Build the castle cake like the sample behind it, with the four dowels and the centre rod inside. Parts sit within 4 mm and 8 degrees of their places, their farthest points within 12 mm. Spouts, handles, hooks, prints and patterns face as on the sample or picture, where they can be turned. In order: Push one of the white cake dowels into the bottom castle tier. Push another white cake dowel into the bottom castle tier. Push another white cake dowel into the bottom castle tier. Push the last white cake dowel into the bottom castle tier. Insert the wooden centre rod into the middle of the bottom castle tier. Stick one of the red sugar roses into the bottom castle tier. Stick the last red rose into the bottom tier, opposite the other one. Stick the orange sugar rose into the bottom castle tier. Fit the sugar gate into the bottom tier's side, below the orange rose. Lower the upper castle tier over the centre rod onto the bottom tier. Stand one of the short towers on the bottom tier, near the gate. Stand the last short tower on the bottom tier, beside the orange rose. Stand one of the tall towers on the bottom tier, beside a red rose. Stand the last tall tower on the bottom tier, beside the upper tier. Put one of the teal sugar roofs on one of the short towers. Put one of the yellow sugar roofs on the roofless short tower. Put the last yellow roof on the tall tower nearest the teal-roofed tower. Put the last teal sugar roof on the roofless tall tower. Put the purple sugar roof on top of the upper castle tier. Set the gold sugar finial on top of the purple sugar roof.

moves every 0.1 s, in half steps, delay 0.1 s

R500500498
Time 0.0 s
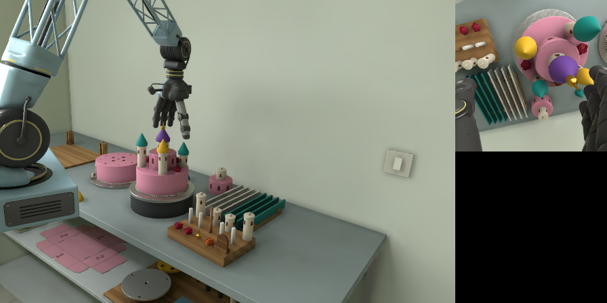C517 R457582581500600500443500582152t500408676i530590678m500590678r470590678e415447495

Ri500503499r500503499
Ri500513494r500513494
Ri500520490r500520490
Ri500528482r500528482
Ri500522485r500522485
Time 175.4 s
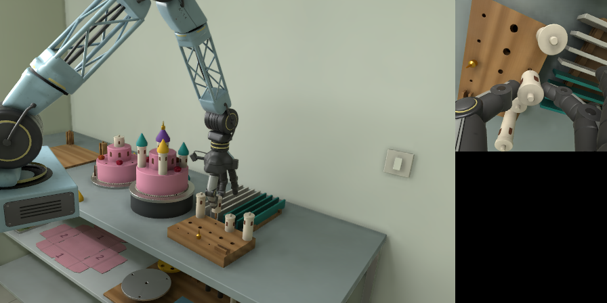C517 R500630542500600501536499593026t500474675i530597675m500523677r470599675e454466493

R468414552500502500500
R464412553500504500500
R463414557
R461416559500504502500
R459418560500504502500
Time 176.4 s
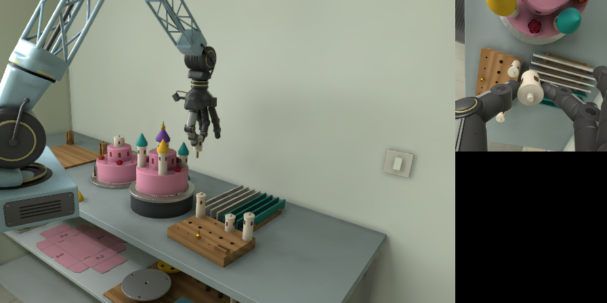C517 R479586572501600500542499591026t500474675i530595676m500523677r470596676e427450492

R438448574500506500500
R436456577500506500500
R432462578500508500500
R430472576500508500500
R426480577502508500500
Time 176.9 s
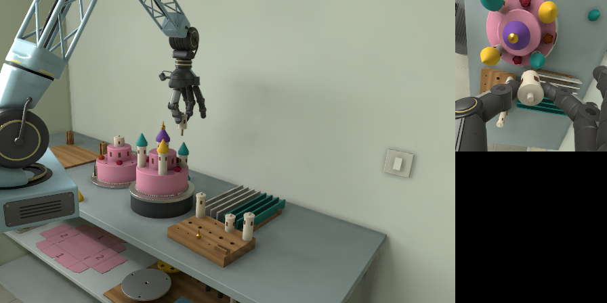C517 R462573592501600500548500588026t500474675i530595676m500523677r470596676e419449498

R424490577502508500500
R424496575500508500500
R421504574500508502500
R421510574502510500500
R419516570502510500500
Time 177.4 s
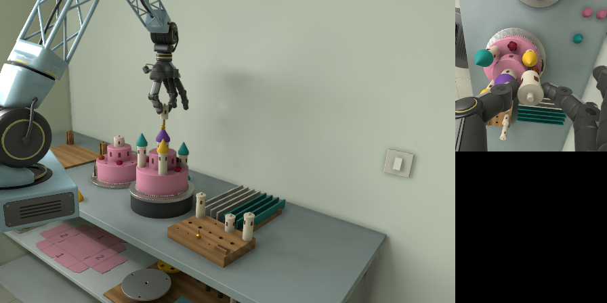C517 R439571615501600500556500583026t500474675i530595676m500523677r470596676e414454513

R418520568502508500500
R418524568502506500500
R418526566502508500500
R415526563500508500500
R415528561500508502500e479534556
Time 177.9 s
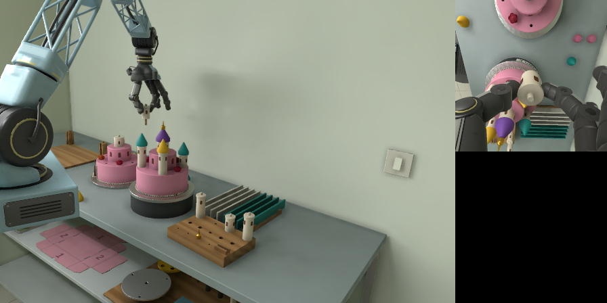C517 R419576632502600500562499579026t500474675i530595676m500523677r470596676e410460526

R415530561502506502500e479534554
R414532559502506500500e470536553
R411534555502506500500
R413538553502506500500
R417542550502506500500
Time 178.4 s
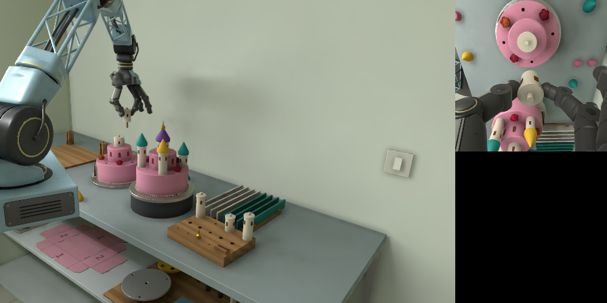C517 R395585648502600499567499574026t500474675i530595676m500523677r470596676e402471541

R418548548502506500500
R420556545
R429560539502502502500
R450560527502502502500
R472560514502502500500
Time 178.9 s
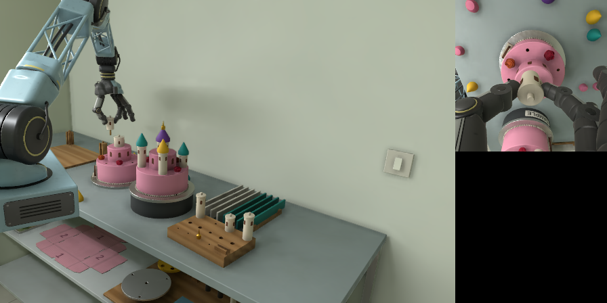C517 R372601661502600500570499571026t500474675i530595676m500523677r470596676e390486557

R489566504
R498570500
R502556500
R502536498
R502514498
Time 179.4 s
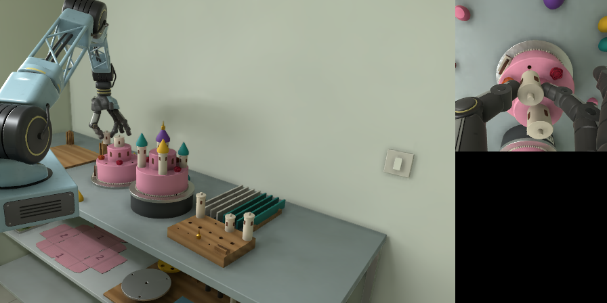C517 R370617663502600500571499571026t500474675i530595676m500523677r470596676e388493562

hold
hold
hold
R500504498
R499510496502498502500
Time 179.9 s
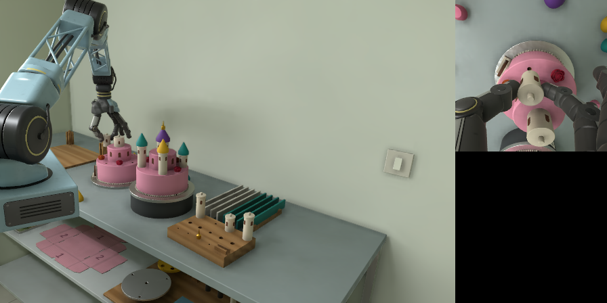C517 R370618662502600500571498571026t500474675i530595676m500523677r470596676e388493562

R499512496
R500512498
R500514500
R500514500
R502512500
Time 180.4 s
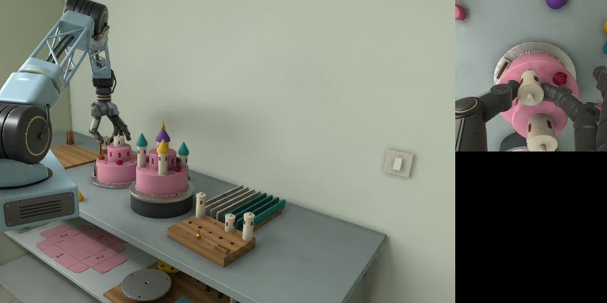C517 R370622662501600501570498571026t500474675i530595676m500523677r470596676e389494563

R502512498
R500508498
hold
hold
R500514500
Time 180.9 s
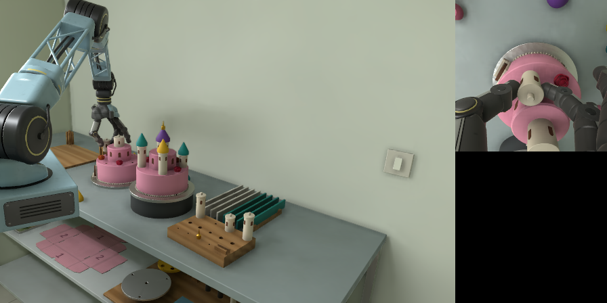C517 R370624662501600501570498571026t500474675i530595676m500523677r470596676e389495564

R500528500
R500536500e506520511
R500534500
R502524500
hold
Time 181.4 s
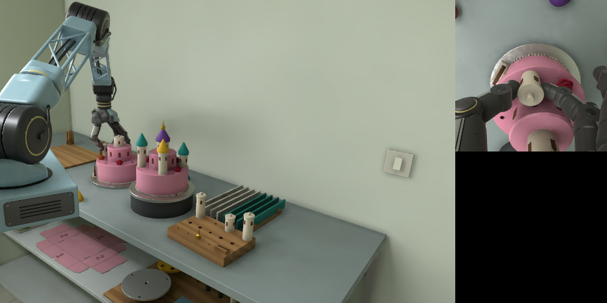C517 R370630662501600501570498571026t500474675i530595676m500523677r470596676e389498565

Rt500513496m500480493r500499500
hold
Rt500510497m500484495
R500506500t500504499m500494499r500501500
R500502498t500499500m500500501
